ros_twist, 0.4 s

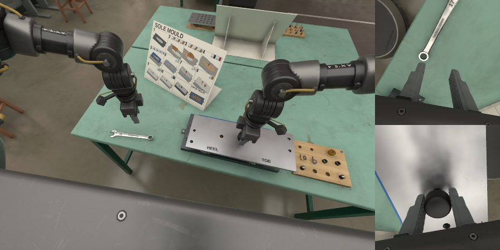R 446 -152 932, 0 4 -100, -100 10 0, 35. L 471 275 947, 0 0 -100, 96 29 0, 38. Base. Head 9 59. Camera 120 10 1513, 51 8 -85, 15 -99 0

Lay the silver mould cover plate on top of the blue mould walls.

right_twist: {linear: {x: 0.085, y: 0.040, z: -0.027}, angular: {x: 0.00, y: 0.00, z: 0.00}}
right_gripper: {position: 0.000}
left_twist: {linear: {x: 0.000, y: 0.000, z: 0.000}, angular: {x: 0.00, y: 0.00, z: 0.00}}
left_gripper: {position: 0.038}
cmd_vel: {linear: {x: 0.000, y: 0.000}, angular: {z: 0.000}}
head: {pan: 0.00, tilt: 0.00}
